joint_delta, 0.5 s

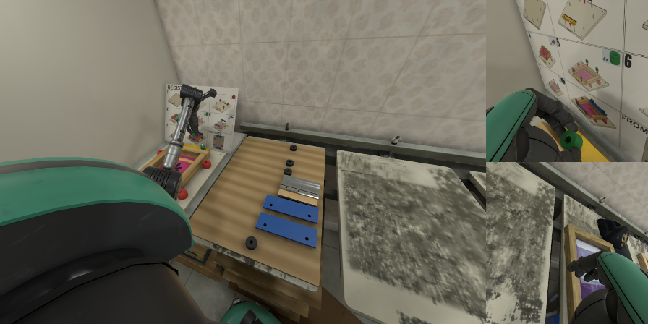R joints 12 42 16 127 43 -94 14, 444 -332 956, 2 -2 -100, 100 -1 2, 96, tips 15 -12 123, 21 106 124, 4 106 125, -13 107 122, -28 104 102. L joints 37 44 21 75 -5 -96 48, 435 714 914, 0 -1 -100, -5 -100 1, 16, tips 15 -32 124, 24 -62 125, 6 -62 125, -10 -42 56, -22 -42 51. Torso joints 230. Base. Head 42 35. Camera 111 87 1292, 53 53 -66, 66 -75 -7

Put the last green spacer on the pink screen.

R500500499499500500500500t500500500 L500550548374511601473486t501484495i499509497m500508497r500500500l500500500 B500500500
